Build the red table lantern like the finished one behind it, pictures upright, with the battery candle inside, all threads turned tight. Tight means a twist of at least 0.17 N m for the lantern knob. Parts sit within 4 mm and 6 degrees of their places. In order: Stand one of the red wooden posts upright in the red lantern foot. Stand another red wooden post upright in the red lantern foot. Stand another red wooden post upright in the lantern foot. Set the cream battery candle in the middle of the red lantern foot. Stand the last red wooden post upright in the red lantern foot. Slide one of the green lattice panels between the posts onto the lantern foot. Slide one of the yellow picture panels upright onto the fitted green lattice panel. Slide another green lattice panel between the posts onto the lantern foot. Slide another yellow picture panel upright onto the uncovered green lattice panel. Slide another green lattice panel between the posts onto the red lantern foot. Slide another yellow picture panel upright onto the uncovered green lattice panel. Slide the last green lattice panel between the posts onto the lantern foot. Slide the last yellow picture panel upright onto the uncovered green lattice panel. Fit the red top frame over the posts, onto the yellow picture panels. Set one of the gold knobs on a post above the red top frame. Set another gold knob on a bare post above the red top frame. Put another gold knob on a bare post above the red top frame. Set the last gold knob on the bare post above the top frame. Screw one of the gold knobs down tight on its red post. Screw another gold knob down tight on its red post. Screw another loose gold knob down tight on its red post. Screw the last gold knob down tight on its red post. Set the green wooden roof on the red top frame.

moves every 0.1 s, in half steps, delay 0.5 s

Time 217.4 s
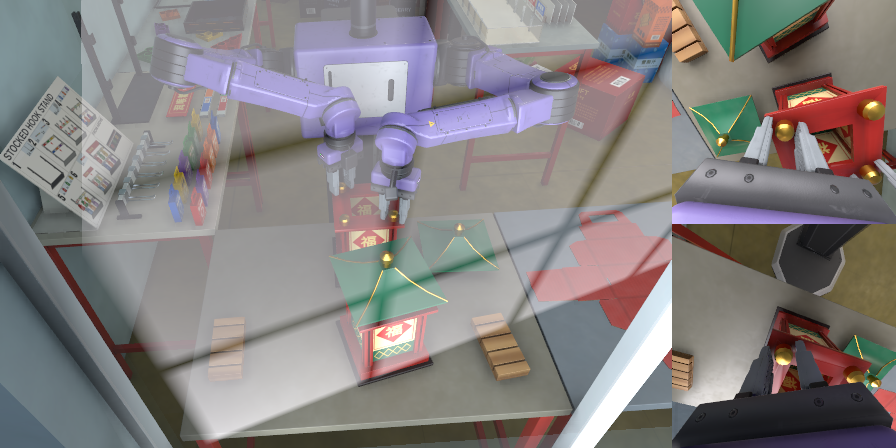C544 R498690482500600500577500564033e418608486 L526690456500600499405500530033e607632480

R500500500500346500500 L500500500500368500500
R500500500500346500500e493560487 L501500501500368500500e486454512
R500500500500354500500 L501498501500374500500
R500500500499392499500 L500498500500408500500
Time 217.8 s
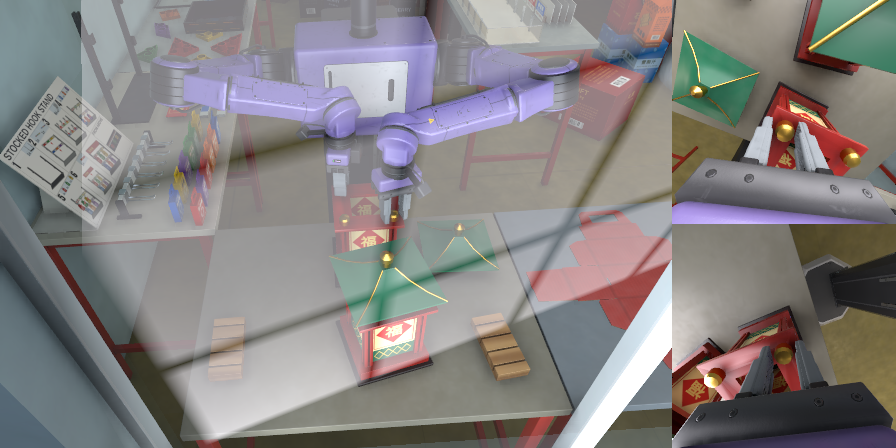C544 R498690482500600500505500600033e415617483 L526690456500600500408500460033e606625481

R500500500499446499467 L500498500500452500467
R500500500500520500500e499496501 L500500500500518500500e503510497
R500500500500584500500 L500500500500572500500
R500500500500626500500e504458507 L500500500500610500500e514546488
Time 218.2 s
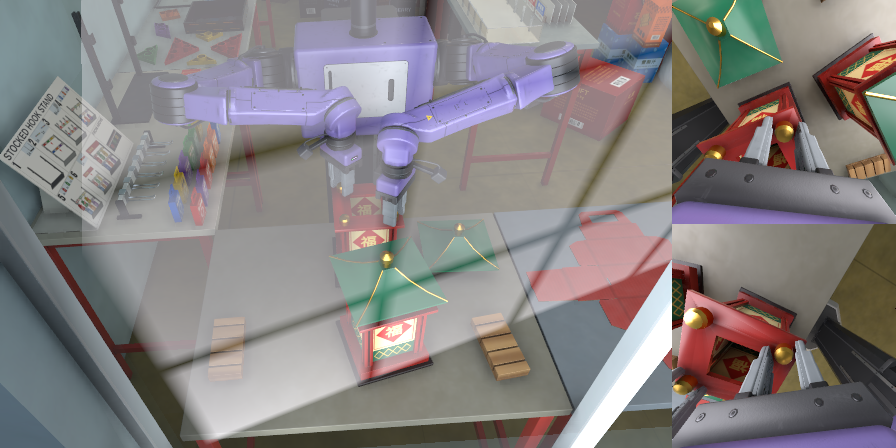C544 R498690482500600500430500571033e414626481 L526690456500600500457500410033e604618483

R500500500500646500500 L500500500500626500500
R500500500500652500500e509448511 L500500500500630500500e514552488
R500500500500654500500 L500500500500632500500
R500500500500654500500e512446514 L501500501500632500500e513552493
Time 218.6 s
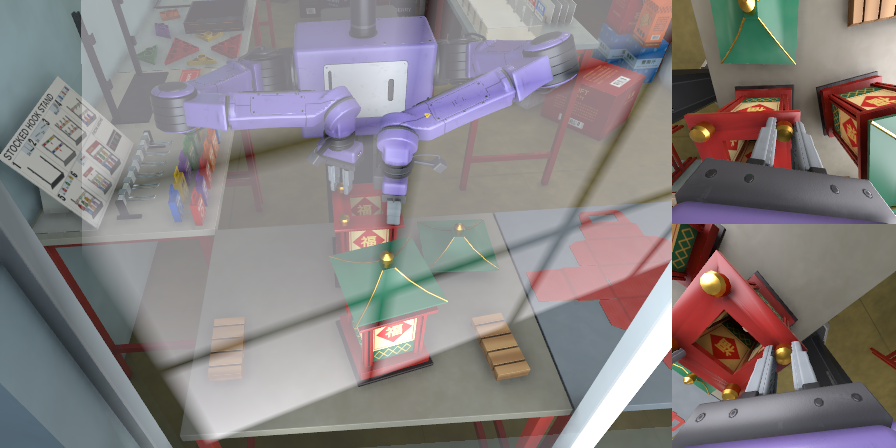C544 R498690482500600500413500550024e414630480 L526690456500600500479500402024e603613484

R500500500500654500500 L501500501500632500500
R500500500500654500500e516444518 L501500501500632500500e508552491
R499500501500654500500 L500500500500632500500
R499500501500654500500e519444521 L500500500501632499500e504550493
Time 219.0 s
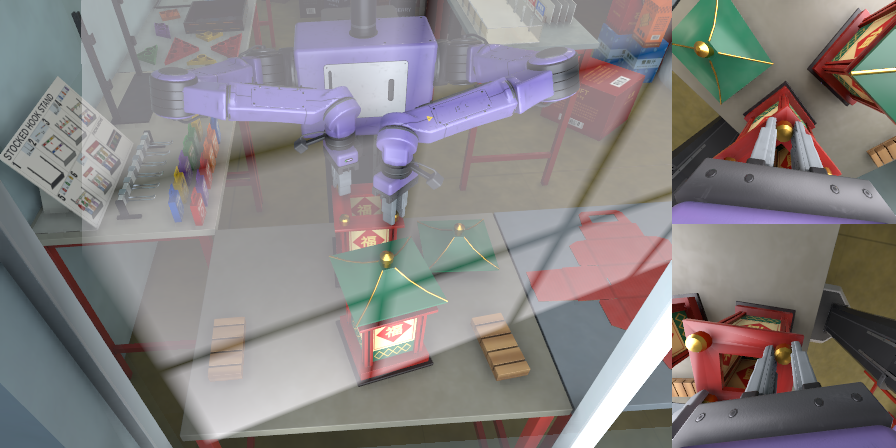C544 R498690482500600500472500596023e414623481 L526690456500600500423500436024e605620482

R499500501501654501500 L500500500501632499500
R501500501500654500500e523444525 L500500500500632500500
R501500501500654500500 L501500501500632500500
R501500501500654500500e530440532 L501500501500632500500e500550497
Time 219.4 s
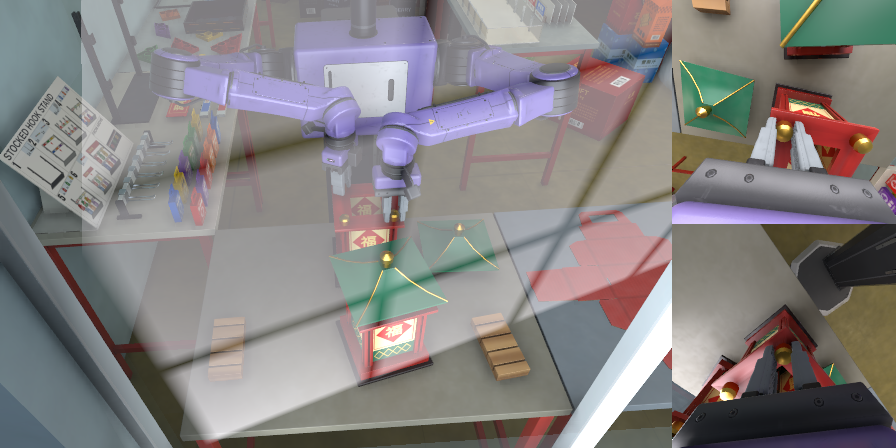C544 R498690482500600500552500585023e416614484 L526690456500600500400500502024e606628481

R500500500500654500500 L501500501500632500500
R500500500500654500500e538438539 L500500500500632500500
R500500500500646500500 L500500500500626500500
R500500500500608500500 L500500500500592500500
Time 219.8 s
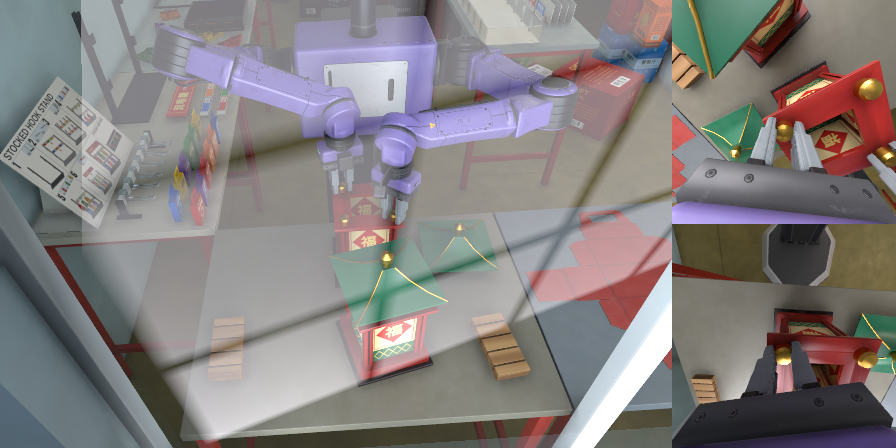C544 R498690482500600500598500519023e420604488 L526690456500600500426500567024e607635480

L500500500500554500500
R500500500500526500500
hold
hold
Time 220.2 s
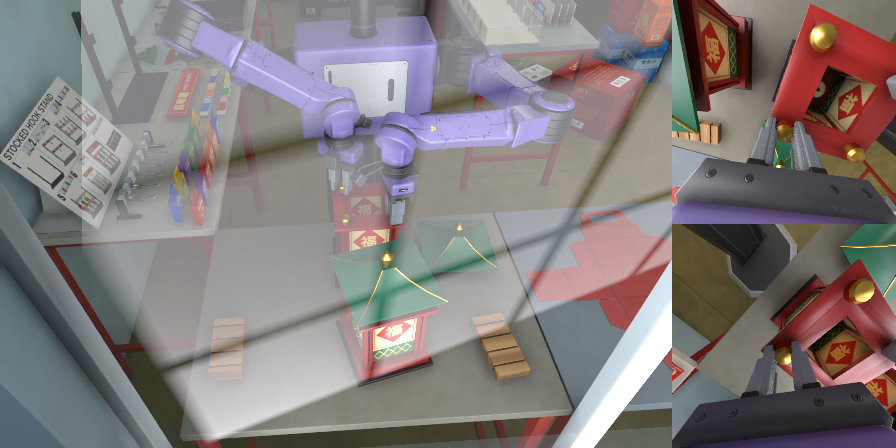C544 R498690482500600500580500440023e425594493 L526690456500600500487500599024e607643480

hold
R500500500500454500510e481524482 L500500500500454500510e500490500
R500500500500406500500 L500500500500408500509
R500500500500368500500e457560459 L500500500500368500500e504458501
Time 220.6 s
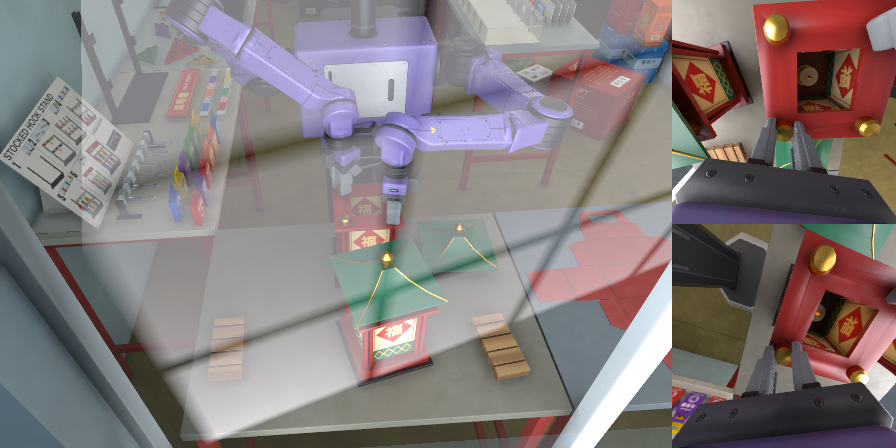C544 R498690482500600500553500415023e429589497 L526690456500600500519500598024e606646479

R499500499500352500500 L500500500500352500500
R499500499500348500500e461568460 L500500500500348500500e503450503
R500500500500346500500 L501500501500346500500
R500500500500346500500e468568467 L501500501499346501500e500448506
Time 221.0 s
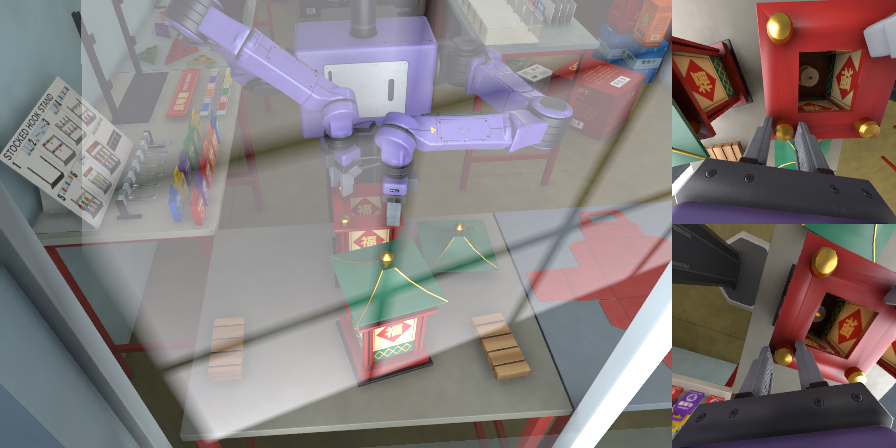C544 R498690482500600500560500420033e429589497 L526690456500600500510500599034e606646479

R500500500500348500500 L500498500499346501500
R500500500500348500500e474566472 L500498500499346501500e496448507
R500500500500348500500 L499498499501346501500
R500500500500346500500e481562476 L500500500501346501500e492448509
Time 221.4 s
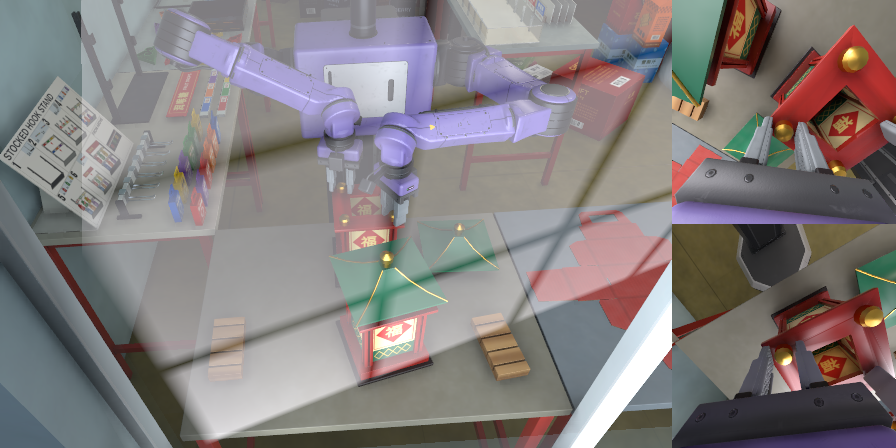C544 R498690482500600500599500486033e423598491 L526690456500600500437500578033e607639480

R501500499500346500500 L500500500501346501500
R500500500500346500500e485560481 L500500500500346500500e487446510
R500500500500346500500 L500500500500346500500
R500500500500346500500e488560486 L500498500500346500500e485446513
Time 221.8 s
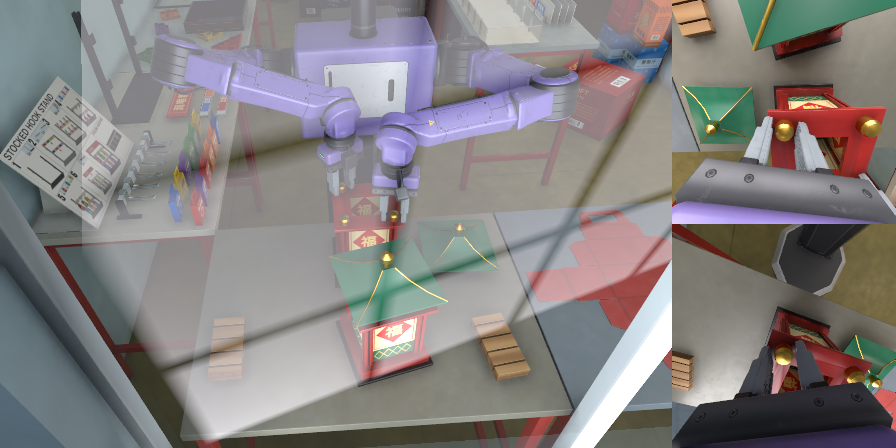C544 R498690482500600500577500564033e418608486 L526690456500600499400500506033e607630481

R500500500500346500500 L500498500500346500500
R500500500500346500500e491558489 L500498500500348500500e479444516
R500500500500354500500 L500500500500354500500
R500500500500394500500 L500500500500392500500
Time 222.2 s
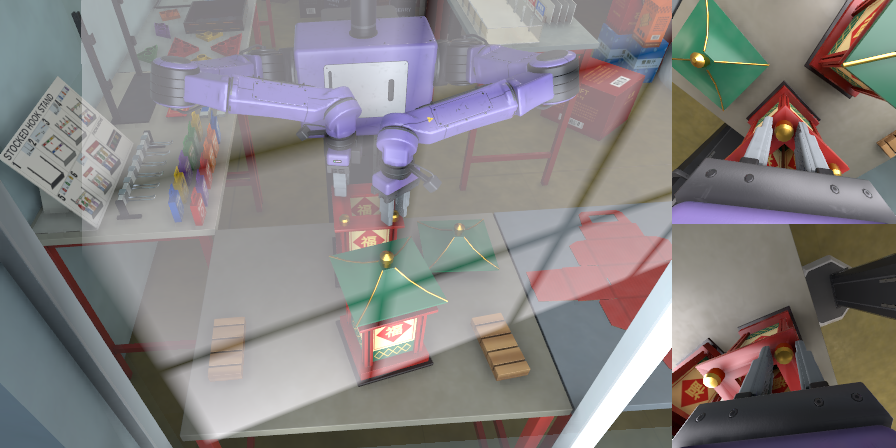C544 R498690482500600500505500600033e416617483 L526690456500600500428500430033e605621482

R500500500500446500467 L500500500500444500467
R500500500500522500500e499496501 L501500501500520500500e508512497
R500500500500584500500 L501500501500584500500
R500500500500626500500e502460510 L501500501500628500500e525556482
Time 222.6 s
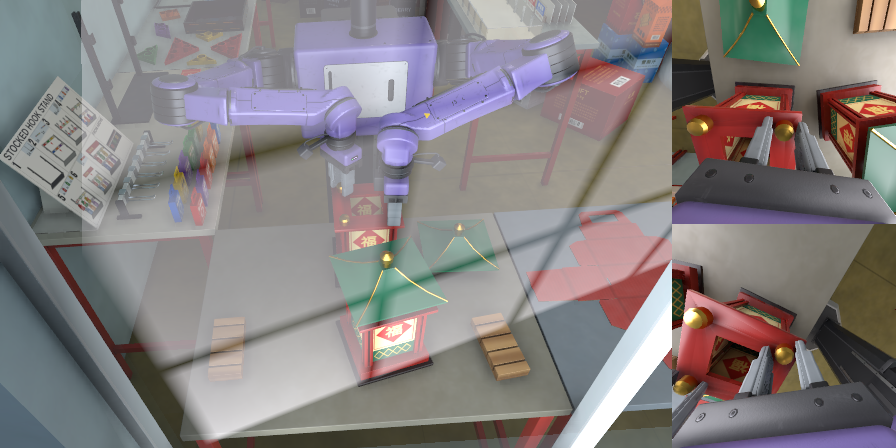C544 R498690482500600500430500571033e414626480 L526690456500600500503500400033e602613485

R500500500500646500500 L500500500500646500500
R500500500500652500500e506448511 L500500500500652500500e521562484
R500500500500654500500 L500500500500654500500
R500500500500654500500e510446515 L500500500500654500500e517560485
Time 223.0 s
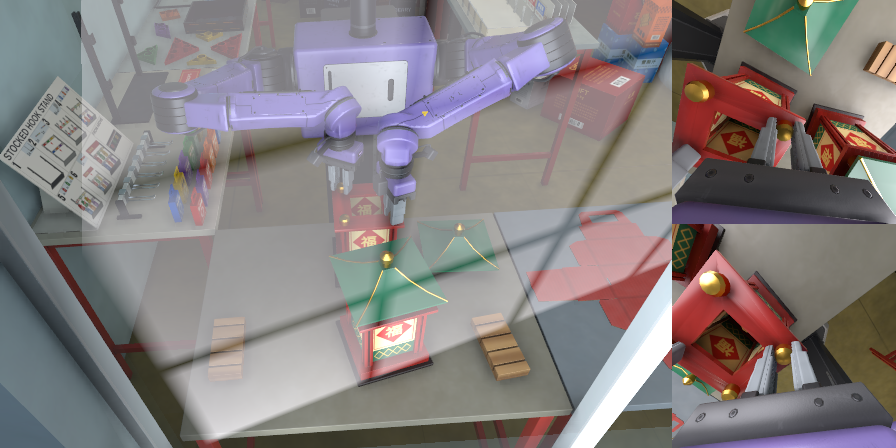C544 R498690482500600500414500550023e414630480 L526690456500600500529500404023e600608486

R500500500500654500500 L500500500501654499500
R500500500500654500500e515446517 L500500500501654499500e511560488
R500500500500654500500 L501500499500654500500
R500500500500654500500e522444521 L500500500500654500500e507560493
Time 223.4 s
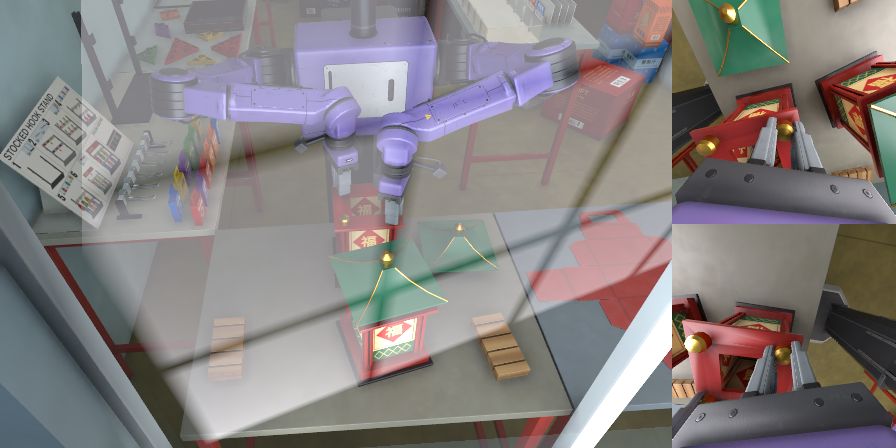C544 R498690482500600500472500596023e414623481 L526690456500600500455500411023e603616484

R501500501500654500500e525442524 L500500500500654500500
R501500501500654500500 L500500500500654500500
R500500500500654500500e529440528 L500500500500654500500e503554494
R500500500500654500500 L501500501500654500500
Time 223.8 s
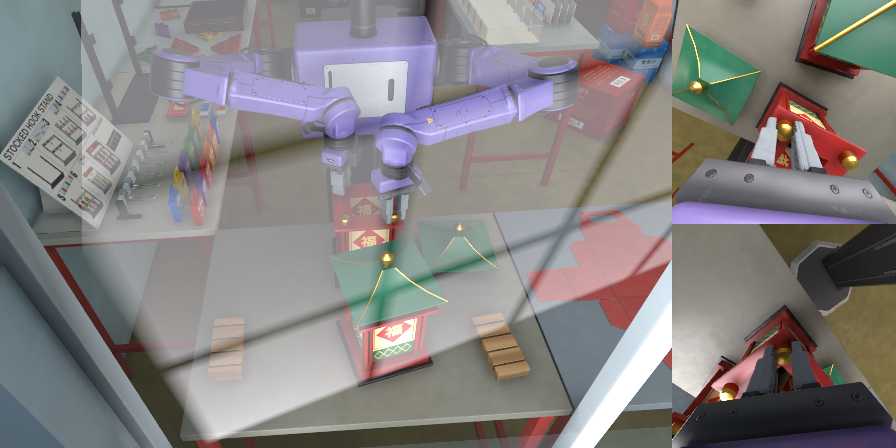C544 R498690482500600500552500585023e416614484 L526690456500600500404500474023e606625481

R500500500501654501500e535440533 L501500501500654500500e500556497
R500500500501654501500 L501500501500654500500
R500500500500646500500e540442539 L500500500500646500500e494556497
R500500500500608500500 L500500500500608500500
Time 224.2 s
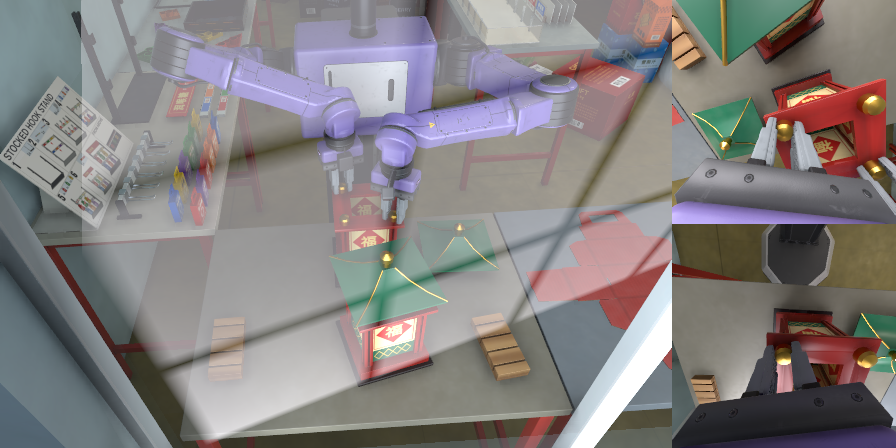C544 R498690482500600500598500519023e419605488 L526691456500600500415500553023e607634480

R500500500500554500510 L500500500500554500510
R500500500500478500500 L500500500500478500500
R500500500500416500500e474538475 L500500500500416500500e503470500
R500500500500374500500 L500500500500374500500
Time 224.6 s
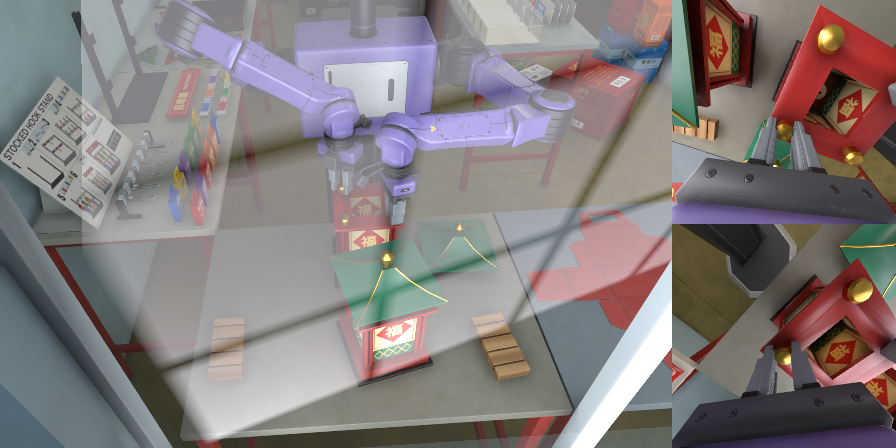C544 R498690482500600500580500440023e425595493 L526691456500600500482500598023e607642480

R500500500500354500500e458566460 L500500500501354501500e503452503
R500500500500348500500 L500498500501348501500
R500500500500346500500e464568463 L500500500501346501500e500448503
R500500500499346499500 L500498500500346500500
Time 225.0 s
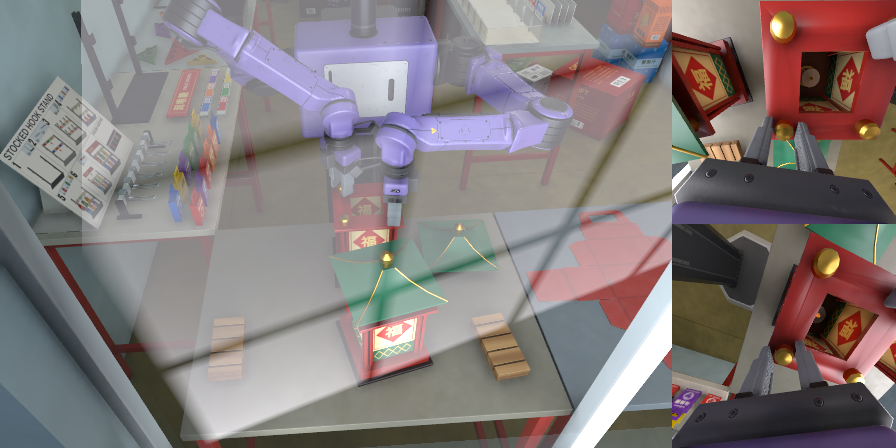C544 R498690482500600500562500421033e428590496 L526691456500600499509501600033e606646479

R500500500499346499500e471566470 L500500500500346500500e496448504
R499500499500348500500 L500500500500346500500
R500500500500348500500e480562475 L500500500500346500500e495450509
R500500500500348500500 L500498500500346500500
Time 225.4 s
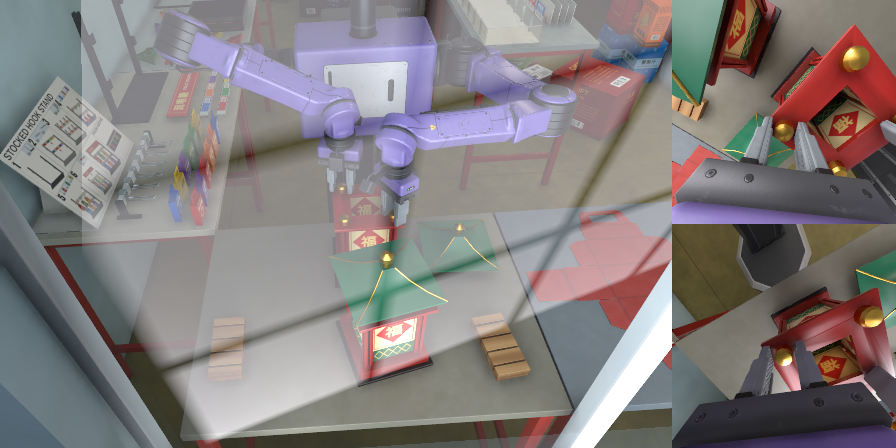C544 R498690482500600500599500486033e423599491 L526691456500600500437500578033e607639480

R500500500500346500500e483562481 L500498500500346500500e490448510
R500500500500346500500 L500498500500346500500
R500500500500346500500e488560483 L499500501500346500500e486448512
R500500500499346499500 L500500500500346500500
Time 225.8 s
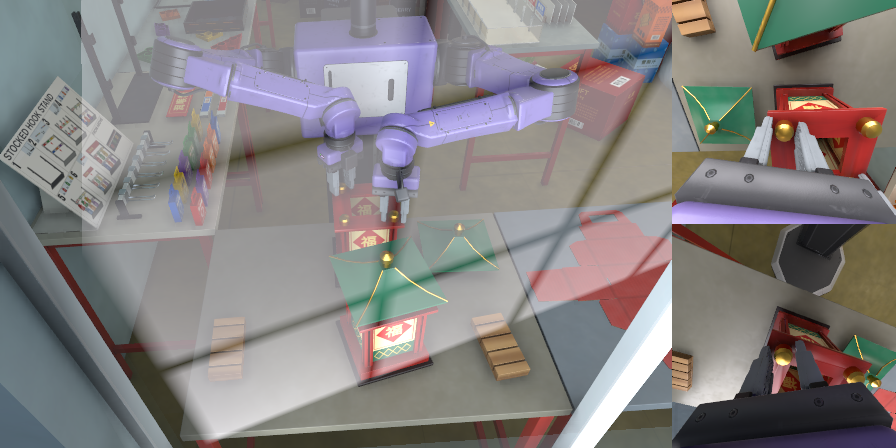C544 R498690482500600500577500564033e418609486 L526691456500600500400500506033e607630481

R500500500499346499500e491558486 L500500500500348500500e482446516
R500500500499346499500 L500498500500348500500
R500500500500354500500e495554487 L500498500500354500500e478446517
R500500500500392500500 L500498500500392500500
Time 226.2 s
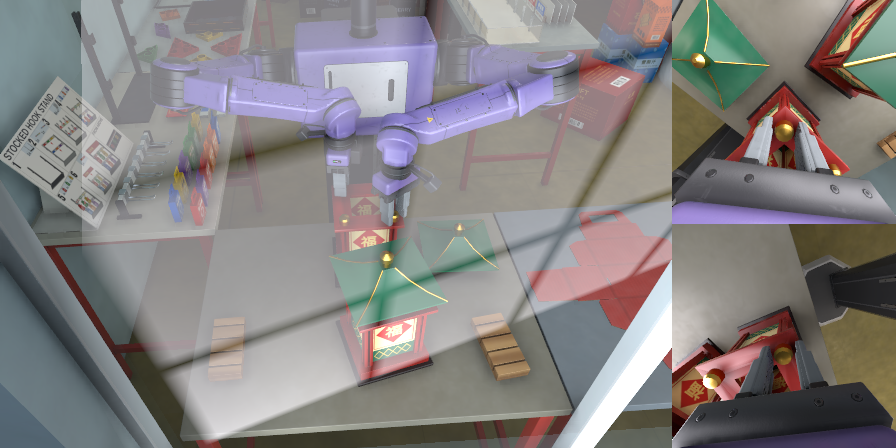C544 R498690482500600500505500600033e415618483 L526691456500600500428500430033e605622482

R500500500500446500467 L500500500500444500467
R500500500500522500500 L500500500500520500500
R500500500500584500500e502470504 L501500501500584500500e515534490
R500500500500626500500 L501500501500628500500
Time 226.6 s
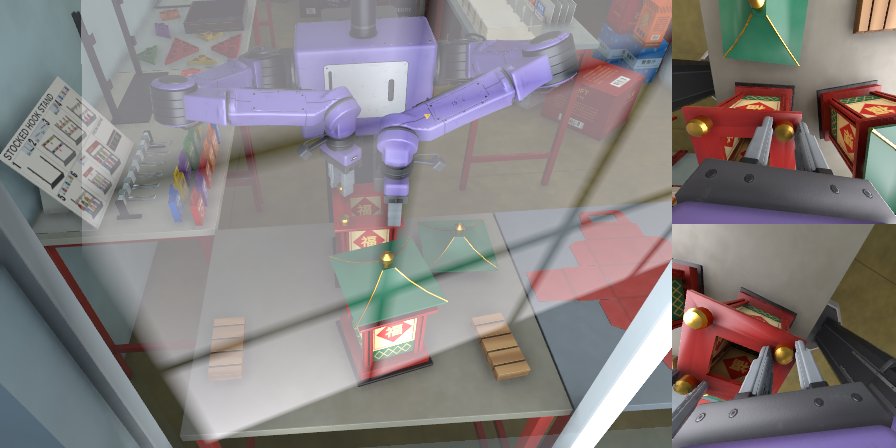C544 R498690482500600500430500571033e414626481 L526691456500600500502500400033e602613484

R500500500500646500500e506452508 L501500501500646500500e524560484
R500500500500652500500 L500502500500652500500
R500500500500654500500e510448513 L500502500500654500500e521562484
R500500500500654500500 L500502500500654500500
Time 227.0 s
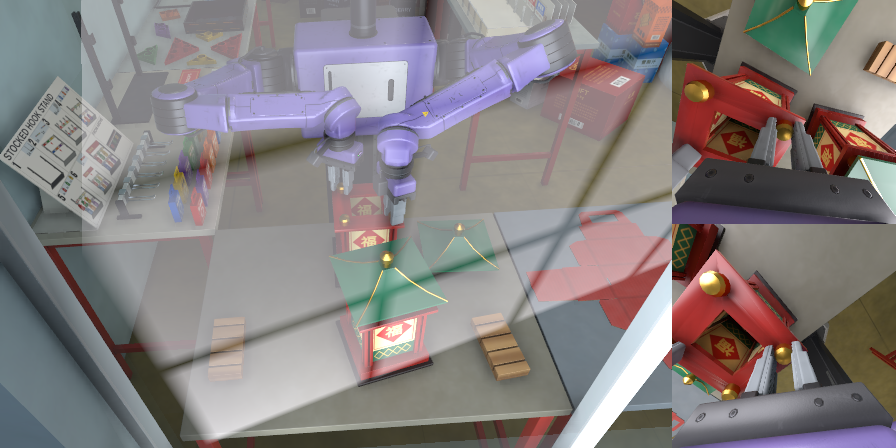C544 R498690482500600500414500550024e414631480 L526690456500600500529500404024e600608486

R500500500500654500500e514446514 L500502500500654500500e515562490
R500500500501654501500 L500502500501654499500
R500500500501654501500e519444518 L500502500501654499500e510560490
R500500500501654501500 L500502500501654499500
